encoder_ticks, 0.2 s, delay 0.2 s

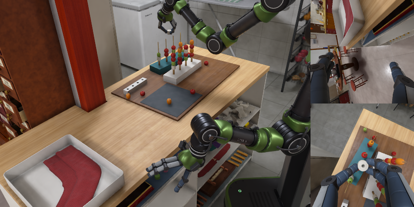R joints 41 40 90 1 -89 143, 533 -682 246, -17 -35 -92, -97 23 9, 14, tips 0 -16 144, 12 17 146, -12 13 146. L joints 15 5 113 0 -104 0, 593 352 102, 78 20 -60, -58 -15 -80, 126, tips 0 75 145, 12 -74 147, -12 -74 147. Torso joints 636. Base. Camera 581 1011 861, 3 -83 -56, -100 0 -6
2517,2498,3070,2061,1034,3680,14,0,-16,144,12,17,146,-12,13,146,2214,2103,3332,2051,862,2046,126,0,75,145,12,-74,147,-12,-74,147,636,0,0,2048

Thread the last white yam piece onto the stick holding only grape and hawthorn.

2544,2493,3070,2078,1039,3658,0,0,-2,138,12,4,141,-12,2,141,2214,2103,3333,2051,862,2046,126,0,75,145,12,-74,147,-12,-74,147,636,0,0,2048
